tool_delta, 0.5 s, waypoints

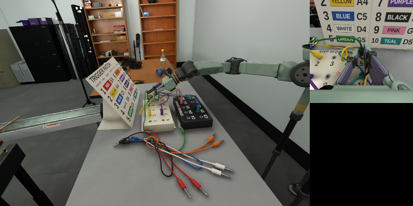R -44 354 735, -86 50 -7, -7 2 100, 13. Base. Camera 447, -3 49 87, 100 6 0

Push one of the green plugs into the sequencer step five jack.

R494501504499463500487 B500500500
